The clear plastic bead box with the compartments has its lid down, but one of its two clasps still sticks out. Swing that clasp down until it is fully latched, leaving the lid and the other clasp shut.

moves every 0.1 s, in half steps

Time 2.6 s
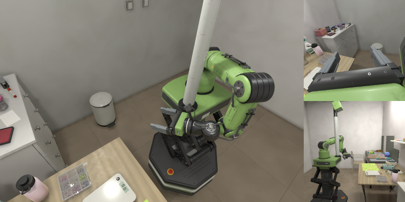C544 R510642371412519543544499590094e579578347

R501498502500500500460
R510490497495502498460
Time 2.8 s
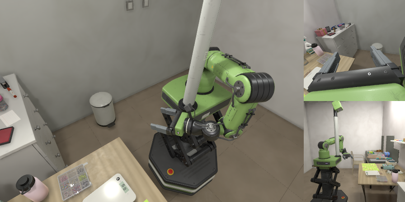C544 R510641370412520544544500590087e579576347

R522476490486504496460
R546458479474506490460
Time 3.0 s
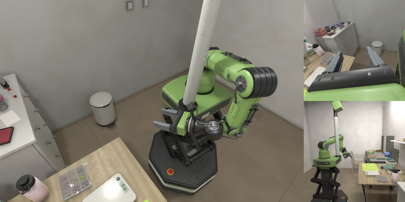C544 R513639369413523544546503589065e579573348

R567442467461508483460
R583428460454512475465
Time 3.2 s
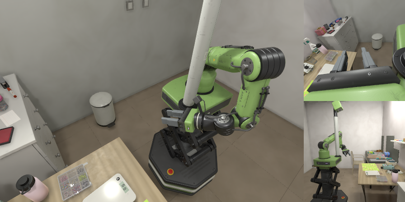C544 R521632365417536542549514586037e581561353

R591422463451512470500
R596420467451510465500e485374605
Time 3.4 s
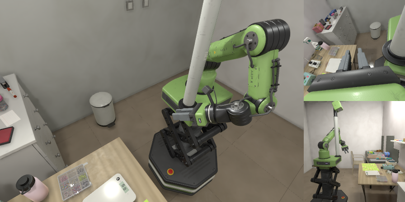C544 R530624361423553537554523581023e581546363

R599418472452508463500e474390613
R598416479453506460500e465406618
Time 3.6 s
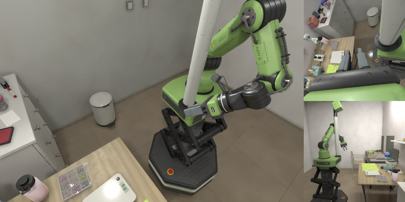C544 R543614357435572525561529574023e576530381

R600414486454504459500e462420622
R600410490458502457500
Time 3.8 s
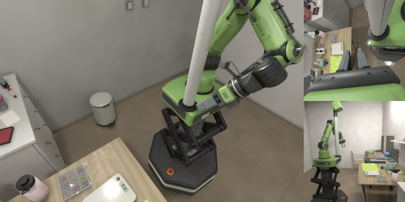C544 R551607356444581516565531570023e574526388

R602408498460502453500
R597408517467504452500
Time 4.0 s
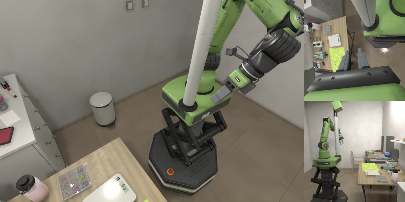C544 R562597356459591504570529565023e572520402

R587406541475506455500
R567410566480510461500
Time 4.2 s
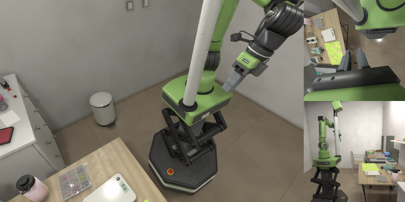C544 R570588361473596497576523561023e572517418

R541416589487514468500e500506649
R518424607490516478500e487518640
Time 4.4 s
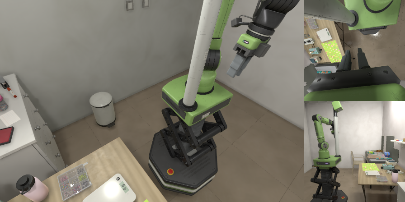C544 R573579371483598494581518556023e573517434

R504434614490514483500
R495442618487516489500
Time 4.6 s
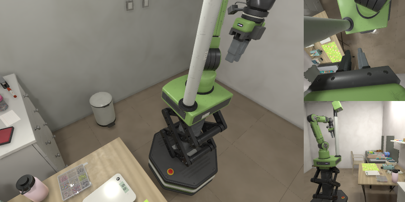C544 R573573383487599490585516551023e570520449

R487450620483520494500
R476462609482530496500
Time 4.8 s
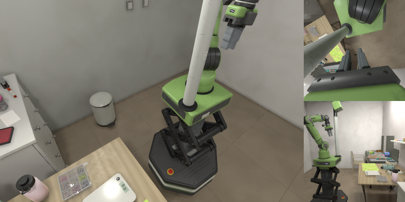C544 R571568396488598484589518543023e570526463

R463476594485540494500
R456488573490550494500
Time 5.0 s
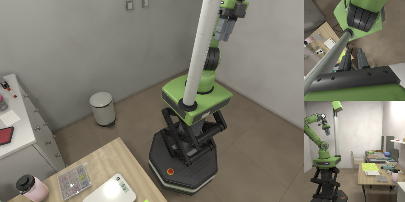C544 R567566405488597480595517527023e577533473

R453498556493556492500
R451504543496556493500
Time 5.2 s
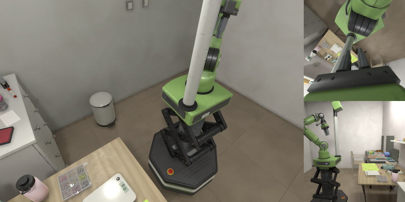C544 R562566410487597480599515507023e589538475

R449506540498556492500
R448506538501554490500
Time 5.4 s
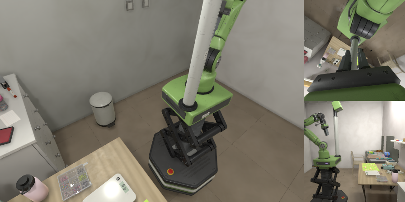C544 R557567415486597482599512488023e601539470

R445508537503552489500
R442510539508552489500
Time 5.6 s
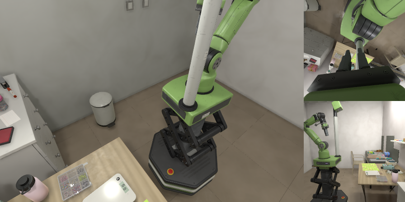C544 R551568419488598485595508470023e609536459

R436512545513550486500
R428518547516546480500e457436357
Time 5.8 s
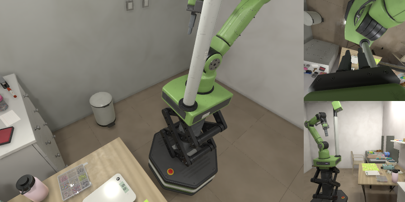C544 R545569423492599492589504454023e611531444

R418526550520540475500e404430373
R411536550522530469500
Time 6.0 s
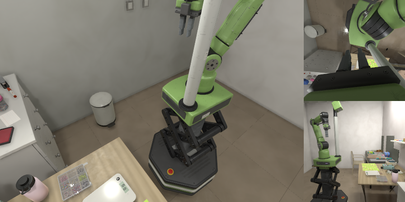C544 R536572428501600500582499443023e602524430

R407544538522520465500
R407552522516512463500
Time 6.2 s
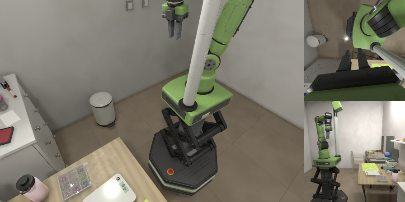C544 R526577431515599506578492438023e586518423

R411556504511508466500
R414560486506508469500
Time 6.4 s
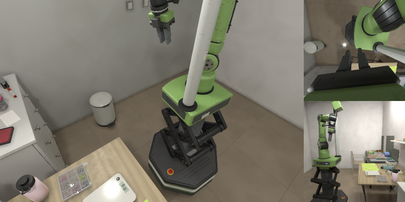C544 R517583431527596509575485435023e567517422

R417566466501510469500e320528506
R416570448500514470500e334548485
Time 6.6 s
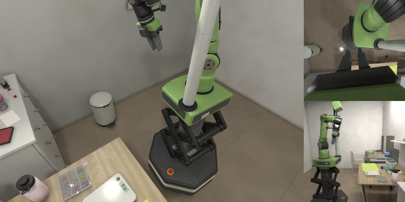C544 R508591427538592507570477432023e547519424

R420570435498516476500e353560479
R422572426492520482500e368570489
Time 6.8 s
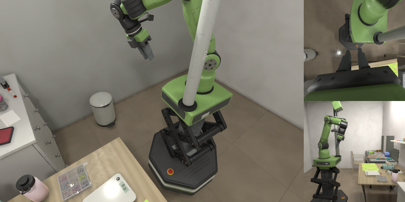C544 R499598419546589504563470429023e532525421

R428574424488520486500
R428576421484522493500
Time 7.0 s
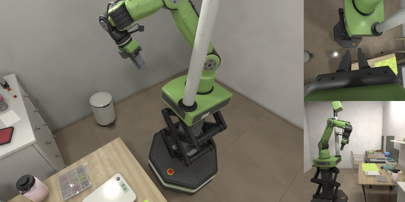C544 R492607411551586497557464426023e519533420

R429576418480526497500
R428576416475530500500
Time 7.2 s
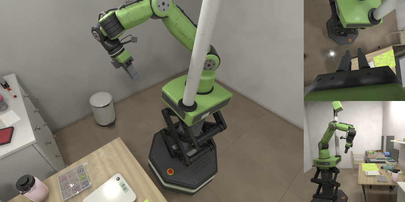C544 R484615402551585486549458423023e509542422

R430576415472532504500
R429576414473536506500e435602552
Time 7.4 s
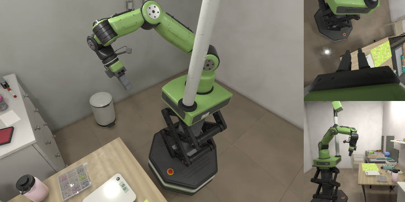C544 R477623393548583473541451423023e501552426

R428576412473542506500
R427576415474548507500
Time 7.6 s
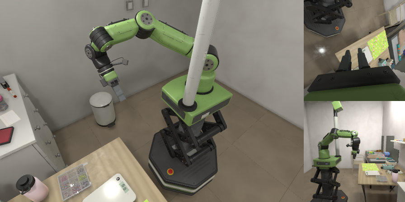C544 R470632384542581459530445422023e495563430

R429574418480552509500
R430568424484552509500
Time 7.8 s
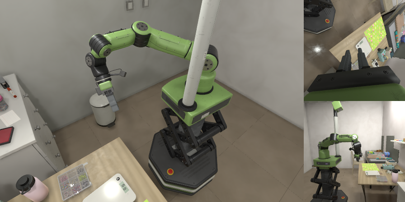C544 R463640375531579447517441421023e491574435

R433562430487554510500
R437558437490554510500
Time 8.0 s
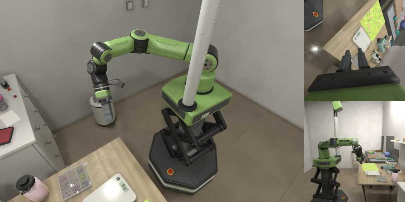C544 R456647368519577440504438422023e489584437

R441554444494554510500
R445552446496556509500
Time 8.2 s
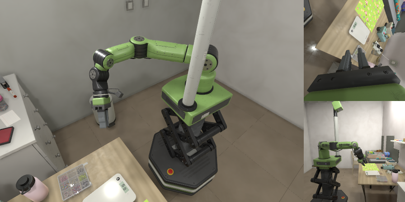C544 R450653363506577437491437423023e489592439

R448550449496556509500e500572500
R451546454496556509500e501568493
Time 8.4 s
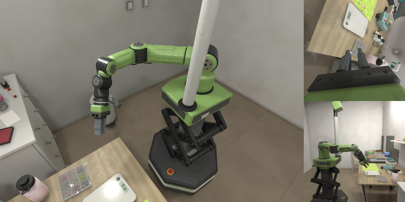C544 R445659357491577436477436426023e489599439

R454544459496556509500e501562486
R457546464496558509500e503558480
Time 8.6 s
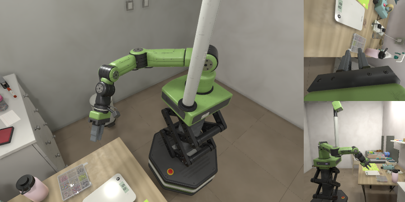C544 R440666352473575440462435435023e489608436

R460548470496558509500e503558469
R463550470499558510500
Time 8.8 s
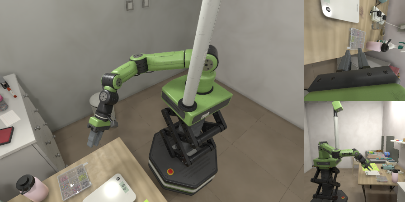C544 R437670350463575444454434441023e489611434

R467556473499558510500
R472558479499554510500e505532442
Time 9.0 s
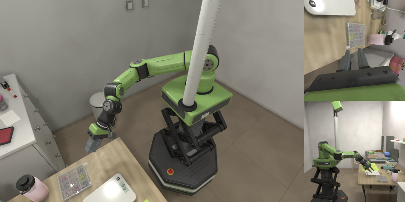C544 R434677347451574453445432451023e490616429

R477550488498542508500e503516448
R483532494499528507500e503506460
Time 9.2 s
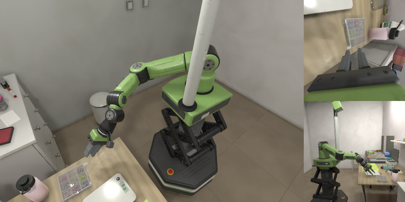C544 R431682346444572460441431459023e490618423

R492514498
hold
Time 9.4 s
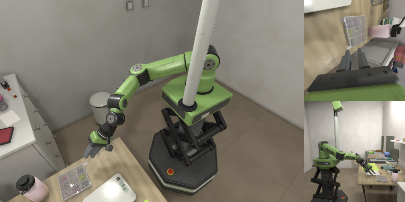C544 R431684346442572462440430461023e490619421

hold
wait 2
R500494500
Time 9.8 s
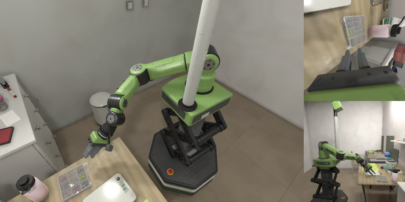C544 R431683346442572462440430461023e490619421

R502492499
hold
